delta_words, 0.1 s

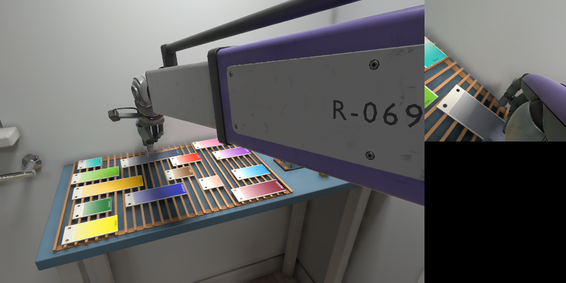R -187 358 650, 2 100 -3, -37 4 93, 29, tips 16 14 108, 16 80 108, 6 36 87, -9 31 78, -18 32 70. Base. Camera 396, 0 45 89, 100 1 0

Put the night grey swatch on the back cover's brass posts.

R left 3 down 6 away 3 tipaway 1 ccw 1 tipleft 1 close 5t500502499i501499498m500500499r500500499l500500501 B500500500
